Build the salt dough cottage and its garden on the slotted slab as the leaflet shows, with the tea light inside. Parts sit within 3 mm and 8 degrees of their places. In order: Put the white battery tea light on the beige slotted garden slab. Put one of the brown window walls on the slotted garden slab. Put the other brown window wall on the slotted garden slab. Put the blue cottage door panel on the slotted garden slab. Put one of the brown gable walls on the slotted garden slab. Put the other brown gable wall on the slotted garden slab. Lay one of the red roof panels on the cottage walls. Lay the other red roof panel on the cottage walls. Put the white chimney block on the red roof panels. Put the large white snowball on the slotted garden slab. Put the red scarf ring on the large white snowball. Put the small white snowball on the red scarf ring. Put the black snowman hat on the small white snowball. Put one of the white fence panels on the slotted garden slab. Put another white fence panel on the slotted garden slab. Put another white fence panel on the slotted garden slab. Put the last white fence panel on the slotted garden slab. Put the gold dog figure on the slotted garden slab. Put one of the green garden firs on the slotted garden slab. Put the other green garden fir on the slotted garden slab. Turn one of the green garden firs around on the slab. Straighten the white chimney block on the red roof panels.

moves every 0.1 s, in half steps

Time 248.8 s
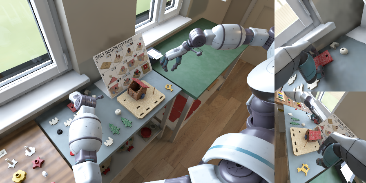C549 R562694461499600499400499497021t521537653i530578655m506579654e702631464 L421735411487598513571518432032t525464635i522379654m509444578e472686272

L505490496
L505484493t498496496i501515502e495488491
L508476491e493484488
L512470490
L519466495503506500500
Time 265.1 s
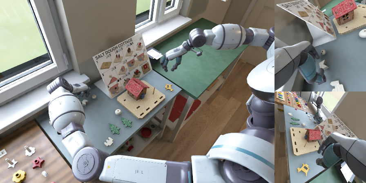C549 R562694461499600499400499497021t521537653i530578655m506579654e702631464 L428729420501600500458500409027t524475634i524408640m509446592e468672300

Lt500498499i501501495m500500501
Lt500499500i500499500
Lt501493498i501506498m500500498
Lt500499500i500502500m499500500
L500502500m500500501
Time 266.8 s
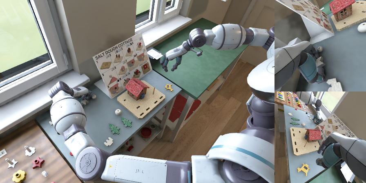C549 R562694461499600499400499497021t521537653i530578655m506579654e702631464 L428737419501600499456500410024t524473634i525411635m509446593e470675302

Lt500496500i500503501
Lt500495500i500504501
hold
Li501505500
L500506497i501505500
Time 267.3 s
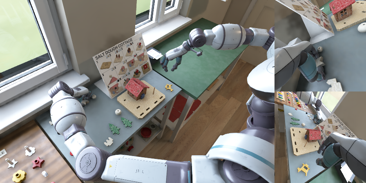C549 R562694461499600499400499497021t521537653i530578655m506579654e702631464 L428737419501600499456500410016t524468634i526416635m509446593e470675302

Lt500499499e497494497
Lt500502499i500500501
Lt501500499i500501500m500500498
Lt501497499i500503499m500501496
Lt500495499i500504499
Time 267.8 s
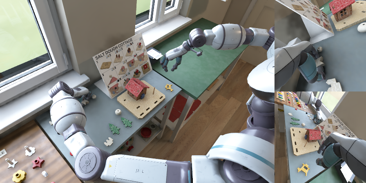C549 R562694461499600499400499497021t521537653i530578655m506579654e702631464 L428737419501600499456500410015t525468633i526418634m509446591e469674302

Lm500500496
Lt500495499i501505499m500500496
Lm500500496
Li501506499m500500496
Lm500500496
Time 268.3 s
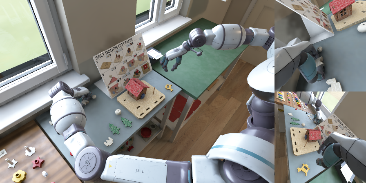C549 R562694461499600499400499497021t521537653i530578655m506579654e702631464 L428737419501600499456500410013t524466633i526419634m509446585e469674302

Lm500500496
Lm500500496
hold
Lm500499498
hold
Lm500498499
hold
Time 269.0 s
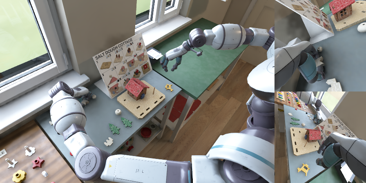C549 R562694461499600499400499497021t521537653i530578655m506579654e702631464 L428737419501600499456500410014t524466633i526419634m509445579e469674302

L499500498
L499496498
L497492500
L498486501
L501482502
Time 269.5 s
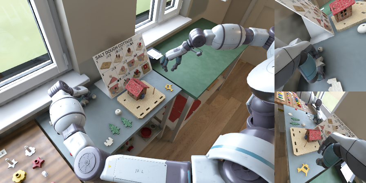C549 R562694461499600499400499497021t521537653i530578655m506579654e702631464 L428735419501600499456500410014t524466633i526419635m509444579e469674301

L500478500
L500476500
L507474502501500502500
L517476504505500506500
L531470505510502515500
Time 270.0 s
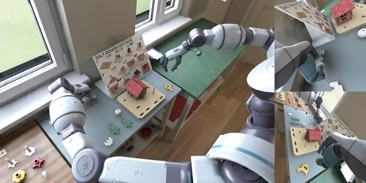C549 R562694461499600499400499497021t521537653i530578655m506579654e702631464 L430729420498600501456500410014t524466633i526419635m509444579e468672299

L549456508515504524500
L563444512519504529500e488492429
L570442515522506529500e491492434
L573448515522506529500e494492443
L573450515522506529500
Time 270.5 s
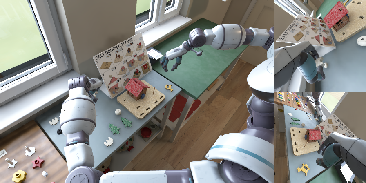C549 R562694461499600499400499497021t521537653i530578655m506579654e702631463 L444717423475595517452503412014t524466633i526419635m509444579e466671283

L573456515522506529500
L571454516522508529500
L571456516522508529500
L571456516522506529500
L573460515520506530500
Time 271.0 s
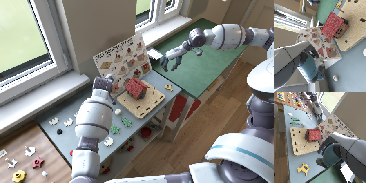C549 R562694461499600499400499497021t521537653i530578655m506579654e702631464 L463703428451579537446506416014t524466633i526419635m509444579e466672275

L573460515520508530500
L571460516520508530500
L569460517522506529500
L569464517523506530500
L568466516521506532500e515536511
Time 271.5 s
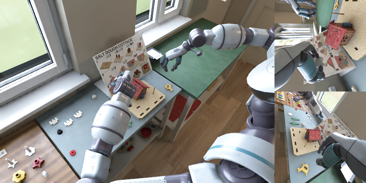C549 R562694461499600499400499497021t521537653i530578655m506579654e702631464 L479693433437558552440506420014t524466633i526419635m509444579e469679275

L569470517521506532500
L569476517521506532500
L568488516521506532500
L567498517521506532500
L567514517520506530500
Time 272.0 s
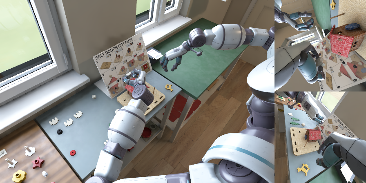C549 R562694461499600499400499497021t521537653i530578655m506579654e702631464 L498687438428525565434503425014t524466633i526419635m509444579e475692280

L567530517520506530500
L560544515519506529500
L550554513516506526500
L532550507511504517500
L515538503
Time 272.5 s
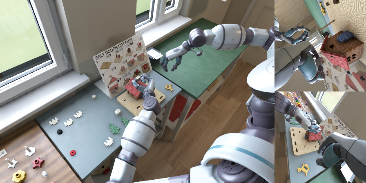C549 R562694461499600499400499497021t521537653i530578655m506579654e702631464 L510696441428502570430500428014t524466633i526419635m509444579e489712280

L501524502
hold
hold
hold
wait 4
L500504500
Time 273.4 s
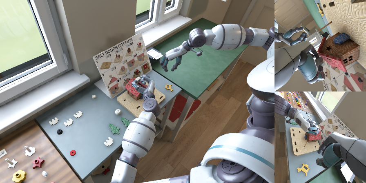C549 R562694461499600499400499497021t521537653i530578655m506579654e702631464 L510698441428501570430500428014t524466633i526419635m509444579e491714280

L500510500497500497500
L500516500
L500516500499502496500
L503514500
L500508500499500498500e494494500
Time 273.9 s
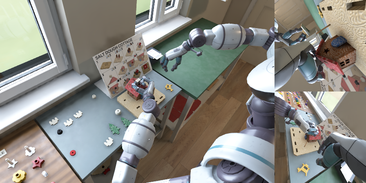C549 R562694461499600499400499497021t521537653i530578655m506579654e702631464 L511702442429504570430501429014t524466633i526419635m509444579e491715279

Le494494502
L497504500
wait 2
Lt500498499i500503499
Lt501500500i500501500
Lt500501500i500499500
hold
Lt500502500i500499500
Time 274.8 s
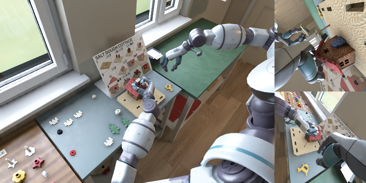C549 R562694461499600499400499497021t521537653i530578655m506579654e702631464 L510702441429504570430501429016t524467633i526417635m509444579e491714279

Lt500502500
Lt500506500i499495499m500500501
L500500500t500507500i499491499m500501506
Lt500505500i499493500m500502509
Lm500502509
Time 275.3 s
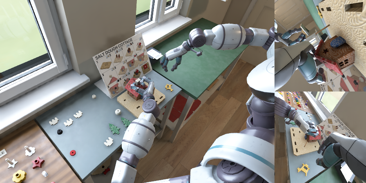C549 R562694461499600499400499497021t521537653i530578655m506579654e702631464 L510703441429504570430501429027t524475633i525409635m509445584e491714279

Lm500500507
Lm500500505
Li500501500
Lm500500502
hold
Rt500496500i499504500m500503500 L500496500
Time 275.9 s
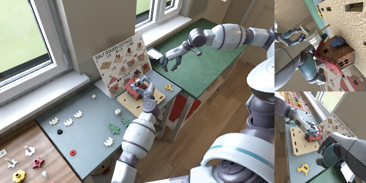C549 R562694461499600499400499497021t521537653i530578655m506579654e702631464 L510703441429504570430501429027t524475633i525409635m509446593e491714279

Rt500493500i499507500m500507500 L500488500
Rt500490500i500510500m500510500 L497474497
Rt500491500i500509500m500509500 L496462493499498496500
L493454480497494487500
L488454461493488477500
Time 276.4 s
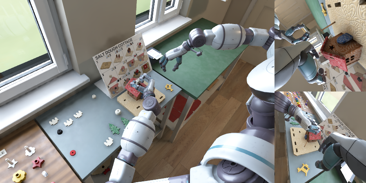C549 R562694461499600499400499497043t521526653i530590655m506590654e702631464 L509696440428508569431503427027t524475633i525409635m509446593e488710280

L483460449490486469500
L482466445489486468500
L481472446489484468500
L481478446487484466500
R493500498499498498500 L481484446489484465500e482472481
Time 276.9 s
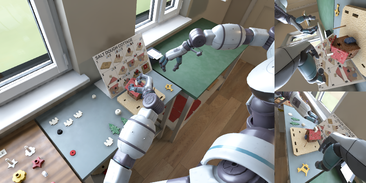C549 R562694461499600499400499497045t521526653i530591655m506591654e702631464 L505689425426535557443513419027t524475633i525410635m509446593e482704275

R479502491499492498500 L479488447487484466500e482472479
R458502475499484498500 L476490447489484468500e486476478
R436504458500474500500 L476492447489484468500e487476475
R421504444500468500500 L476496447487484466500
R416502437500466500500 L476496447487484466500
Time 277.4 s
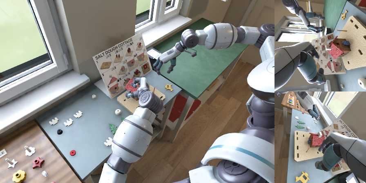C549 R553695455500600498401500483045t521526653i530591655m506591654e688631469 L500687412432559544458518411027t524475633i525410635m509446593e478697268

R416502435500466500500e398496525 L476498447487484466500
R418502433500466500500e395496521 L475498445487484466500
R416500435500466500500e391500516 L473498447487486466500
R416504435500464500500e390508512 L473500447487486466500
R415502433500464503500e387508506 L473498447489484468500
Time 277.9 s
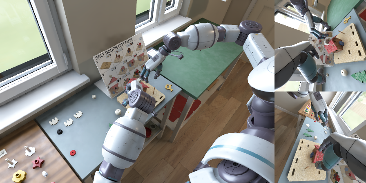C549 R531695438501600499411500454045t521526653i530591655m506591654e660631474 L494688397448581528476517404027t524475633i525410635m509446593e476690258

R418504433498466501500e388510500 L475498448489484468500
R418502433500466500500e386512494 L475496448487484466500
R419504435500466500500e386516489 L473498447487486466500
R420512436501468502500e389520483 L473498447487486466500
R423522439501470502500e393524478 L472496445487484466500
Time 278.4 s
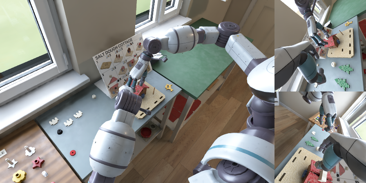C549 R508697419501600499432500427045t521526653i530591655m506591654e631634472 L488688381474596511495510401027t524475633i525410635m509446593e475683247

R427532441498470501500e400528474 L473494447487484466500
R432544447498472501500e405532471 L473494447489486468500
R438558451500474500500 L477494454490488472500
R442568452501476502500 L483494467493490480500
R448576457501478502500 L490498482495494488500
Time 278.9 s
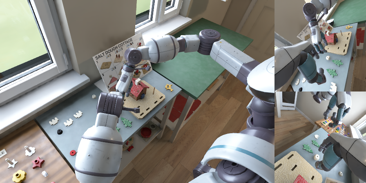C549 R492707406501600498450499413045t521526653i530591655m506591654e606644464 L483687369498600501508501400027t524475633i525410635m509446593e475676237

R458578465501482502500e439546465
R469566476501488502500e456536472
R487546488e480524486 L503500500500500500500
R499526498e497514497
Re504502502
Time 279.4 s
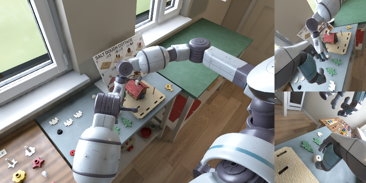C549 R484724399501600499461499408045t521526653i530591655m506591654e596652458 L483687367501600499510499400027t524475633i525410635m509446593e475676236

hold
hold
hold
hold
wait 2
R499506498
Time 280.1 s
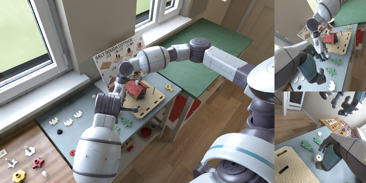C549 R484724400500600499460499408045t521526653i530591655m506591654e597652458 L483687367501600499510499400027t524475633i525410635m509446593e475676236

R499514498499500498500
R499524498
R499530498499500498500
R500530497
R502524499
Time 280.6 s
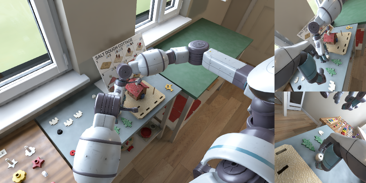C549 R484730399502600498460499408045t521526653i530591655m506591654e596656457 L483687367501600499510499400027t524475633i525410635m509446593e475676236

R500516500
R500510500
R500506500
R501502502502500499500
hold
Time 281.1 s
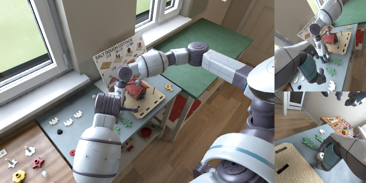C549 R484732399502600498460499408045t521526653i530591655m506591654e596658456 L483687367501600499510499400027t524475633i525410635m509446593e475676236

hold
Rt500502500i500497500m500499500
Rt500505500i500494500m500496500
hold
Rt500504500i500494500m500496500
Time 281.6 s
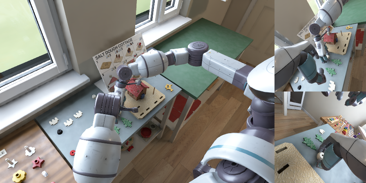C549 R484732399502600499460500408036t521530653i530585655m506587654e595657456 L483687367501600499510499400027t524475633i525410635m509446593e475676236

Rt500504500i500497500m500496500
Rt500499500m500499500
Rt501506499i500495499m500499500
Rt501512497i500491497m500498499
Rt501511498i500492498
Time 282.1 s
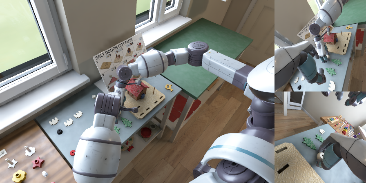C549 R484732399502600499460500408030t521533653i530582654m506585654e595657456 L483687367501600499510499400027t524475633i525410635m509446593e475676236

Rt501510498i500492498m500496499
Rt501513497i500490498m500496499
Rt501515496i500489497m500495499
hold
Rt502513497i499491497m500496499
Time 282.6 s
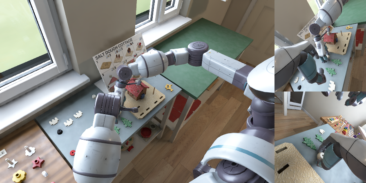C549 R484732399502600499460500408028t521534652i530581654m506584654e595657456 L483687367501600499510499400027t524475633i525410635m509446593e475676236

Rt502512498i499492498
Rt502511498m500497499
Rt501510498i500493498
Rt501509498
Rt501507498i500494498m500498499
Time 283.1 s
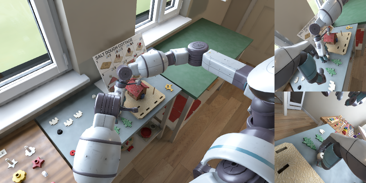C549 R484732399502600499460500408029t521533653i530581654m506584654e595657456 L483687367501600499510499400027t524475633i525410635m509446593e475676236

Rt501506499i499495499 L497502500t500498500i500502500
R500498500 L488508495500502500500i500501500
R499494498t501509498i499494499e498490501 L474518485500504500500t500496499i500503499m500500498
R499490498t501510498 L454532473500508500500t500499500i500501500m499500500
R499486498i500493499m501497500 L437544462500512500500t500498500i500502500m500500499
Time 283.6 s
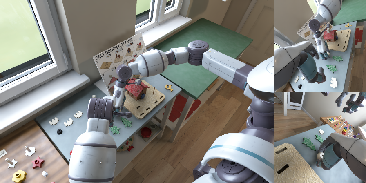C549 R484731399502600499460500408029t521533653i530581655m505584654e595656457 L476691364501600499506499400022t524472633i525412635m508446592e477674232

R500486500i500493498 L426552458500514500500t500500501i500500501m500500501
R498482501 L423554458500514500500
R498478501t500507498i500494498m500498499 L423554458500514500500
R501474502t500506499i500495499 L424554457500514500500
R508470504i499496499 L423556455500514500500t500500499
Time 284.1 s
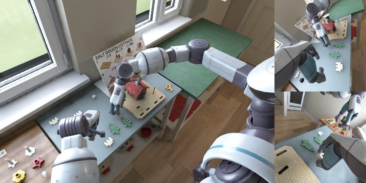C549 R484726399502600499460500408029t521532653i530581654m506584654e596654457 L458704354502600499494500400022t524472634i525412636m509446593e481671221

R516462510t501507499i499495499e520476514 L423554455500514500500
R530442520498502501500t501508499e533462524 L424552457500512503500
R542422528 L424554457500512503500
R552418534500502500500 L424554457498514501500
R559424539500502500500e567460533 L427554460498514501500
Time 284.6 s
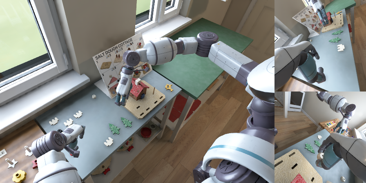C549 R494709406501600499459499409030t521533653i530581655m506584654e605645464 L437720341502600500480500402022t524472633i525412636m509446593e483673219

R566436547500504500500e574464532 L436556465498512501500
R572444552t501506499i500495499e580470530 L450556472498508501500
R578452555499502498500t501505499i500496499e586476527 L473546483
R582460557499504498500m500499500e592480525 L490532495498502501500
R584466560t500504499i500497499e593486521 L500516500
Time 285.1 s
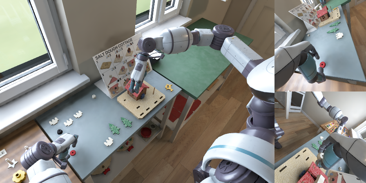C549 R513696419500600499456499410030t521532653i530581655m506584654e627638471 L428731336502600500475500403022t524472633i525412636m509446593e483678222

R584472560500504500500e595488517
R580482558e591492512
R580496555500504497500t501506498i500496499e587500507
R575520552t501508498i500495499m500497499e579508504
R567544548499502498500t501509498i500494499e574518501
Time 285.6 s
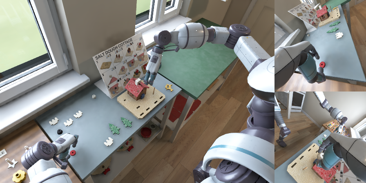C549 R532693432500600499454499411030t521533653i530581655m506585654e651637474 L428731336501600500475500403022t524472633i525412636m509446593e483678222

R553562539499502498500t501512498i499491498m500496499e557522499
R539564527t501514497i499490497m500495498
R522552513
R507534505t501511498i500492498m501496499
R498516501t501510498i500494498m501497499
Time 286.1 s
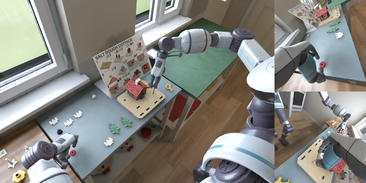C549 R541707438501600498453499412028t521533653i530580654m506584654e660642474 L428731336501600500475500403022t524472633i525412636m509446593e483678222

Rt501509498i500494499
Rt501508499i500495499m500498500
hold
Rt500505499i499497499m500499500
Rt500503499
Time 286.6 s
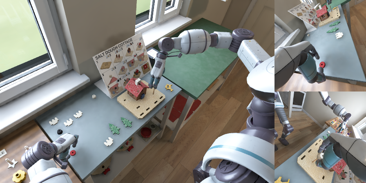C549 R540708438501600498453499412030t521532653i530581655m506584655e660643474 L428732336501600500475500403022t524472633i525412636m509446593e483678222

Ri499498499
hold
Ri500498500
Rt501507499i500496499m500498499
Rt501508498i500495499
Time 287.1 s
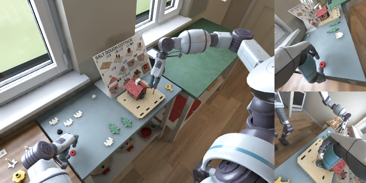C549 R540708438501600498453499412030t521532653i529581655m506584654e660643474 L428732336501600500475500403022t524472633i525412636m509446593e483678222

R502504499501500502500 L500506500
R503508497t500507499 L500512503
R504512499504502502500t500507499i500495499m500497499 L501520504502500499500
R504512499t500508499i500494499 L501522504
R502512499 L501524502
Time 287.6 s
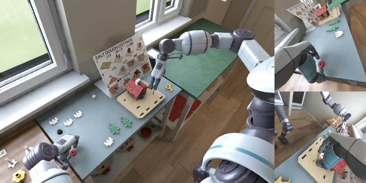C549 R541710438500600501452500412029t521532653i530581655m506584654e661643473 L428736337502600500475501403022t524472633i525412636m509446593e484680223

R500512500t501507499i500495499 L500520500
R500510500t501505499i500497499m500498500 L500516500
Rt501504499i500498499 L500510500
R500502500t500503499
Rm500499499
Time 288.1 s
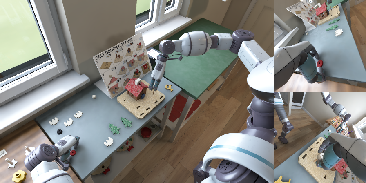C549 R541712438499600501452500412030t521532653i530581655m506584655e661644473 L428738337502600501475501403022t524472633i525412635m509446593e484681223

hold
Rt500505499i500497499m500498499
Rt501508498i500495499m500497499 L500506497
Rt501510498i500494499
Rt501511498i500493499m501496499 Lt500499500i500501500
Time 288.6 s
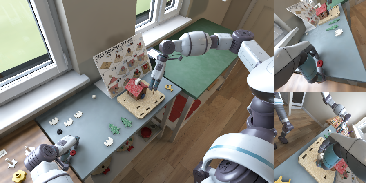C549 R541712438500600501452500412029t521533653i530581655m506584654e661644473 L428738337502600501475501403022t524472633i525412635m509446593e484681223

R498504501 Lt500495500i500504500
R500512500t501509498
R500522500t501508498i499495498m500497499e500502500 Li500504501
R500532500t501506499i499496499e497504500 Li500504501
R500536500t501505499i499497499m500498499 Lt500499500i500504501
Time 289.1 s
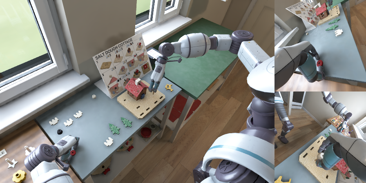C549 R541716438499600501452500412029t521533653i530581655m506584654e660645473 L428738337502600501475501403015t524467633i526417635m509446593e484681223

R500538500 Lt500498500i500504500
R500538500 Lt500497500i500504500
R500538500i500496499 Lt500499500i500504501
R500534500t500506499i500495499m500497500 Li500501500
R500528500 Lt500499499i500502499m500500497
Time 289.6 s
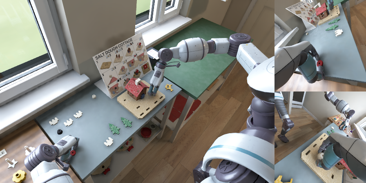C549 R541726438500600500452500412029t521533653i530581655m506585654e660650473 L428738337502600501475501403012t524466633i526420635m509446593e484681223

R500518500 Lm500501496
R500510500i500496499m500497499 Lt500497499i500503500
Rt501505499i500497499 Lm500500496
Rt501504499m500498499
Lm500499497
